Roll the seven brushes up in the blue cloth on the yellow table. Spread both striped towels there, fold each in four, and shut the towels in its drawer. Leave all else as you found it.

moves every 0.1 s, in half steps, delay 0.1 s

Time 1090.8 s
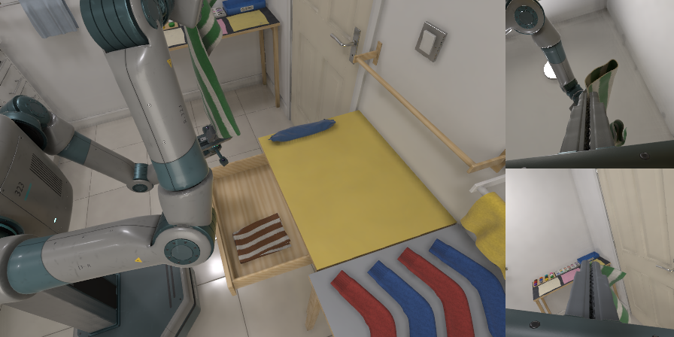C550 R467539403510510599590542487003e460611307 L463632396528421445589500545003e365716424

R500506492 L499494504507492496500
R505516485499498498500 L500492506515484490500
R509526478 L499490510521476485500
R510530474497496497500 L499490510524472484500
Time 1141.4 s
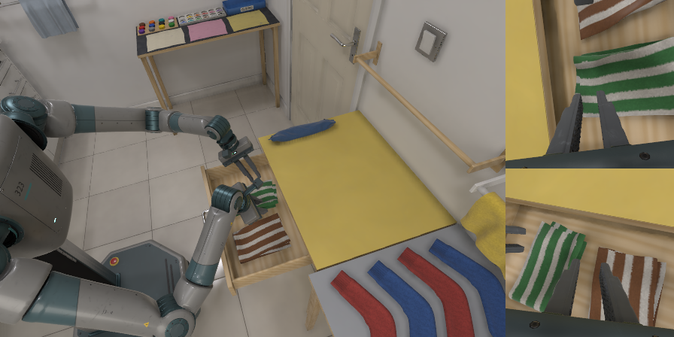C550 R490719384531586541542526413030e430696289 L483723420542589482411537473022e381681472

L457466498510496507505
L465468498508496507500
L471472498507496506497
L482480499
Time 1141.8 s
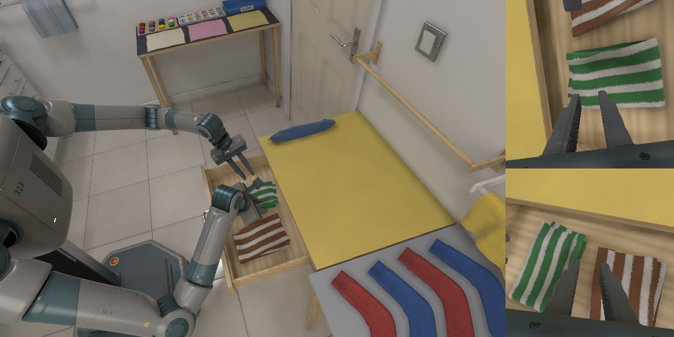C550 R490719384531586541542526413030e430696289 L476718420539591488410535473024e382678474

hold
hold
L498496499502500501500
hold
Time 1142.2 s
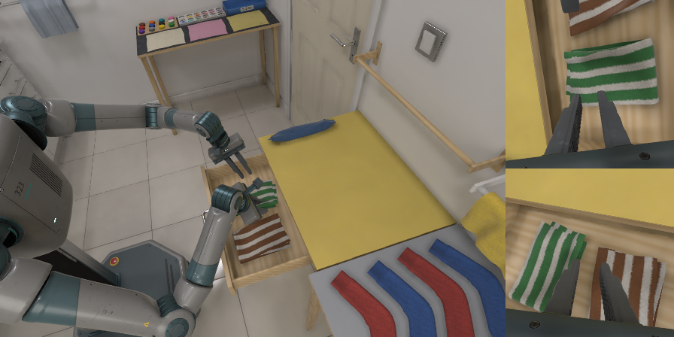C550 R490719384531586541542526413030e430696289 L475717420538592489410534473024e382678474

L499498498
hold
hold
hold
R498498508500502500500 L497494503496500499500
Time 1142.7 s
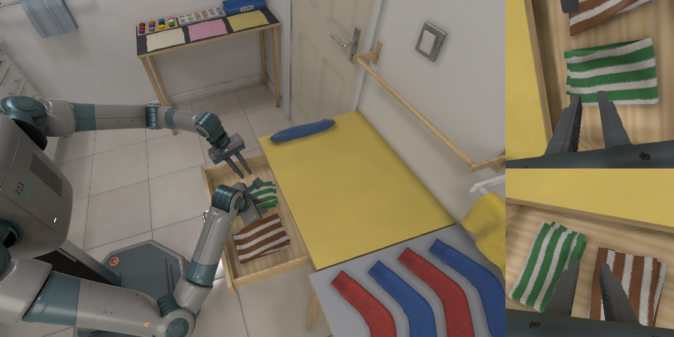C550 R490719384531586541542526413030e430696289 L475717420538592490410534473024e382678473

R497500516498504501500 L495492509494502500505
R498504527495506503500 L493488517492502500500
R501506532493506504500 L492486521489504501500
R504510537491508503500 L489484524487504500500
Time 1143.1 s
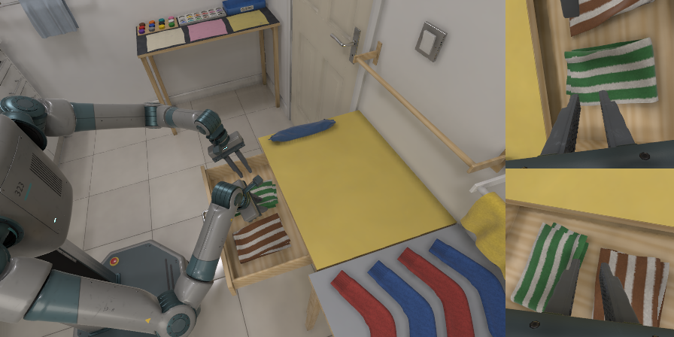C550 R490719386532586539540526412030e430695291 L475716421538592487410533473029e381678475

R505510541490510505500 L488484526485504500500
R508514544490510505500 L486482527484504499500
R509516547490512505500 L485480531482504499504
R511518549490512505500 L483478530482506499500
